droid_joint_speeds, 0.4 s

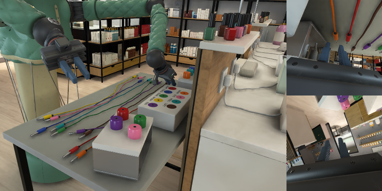R joints 127 45 -145 103 26 -44 -60, 964 -383 248, 90 -14 -42, 23 96 16, 24. L joints 99 28 -121 89 72 -98 -36, 867 252 45, 9 68 -73, -99 13 0, 24. Torso joints 616. Camera 1424 -697 425, -57 72 -39, 77 63 4

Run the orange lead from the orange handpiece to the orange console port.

[-0.55, -0.23, 0.55, -0.43, 1.10, -1.23, -0.14, 0.78, 0.00, 0.00, 0.00, 0.00, 0.00, 0.00, 0.00, 0.78, 0.001]
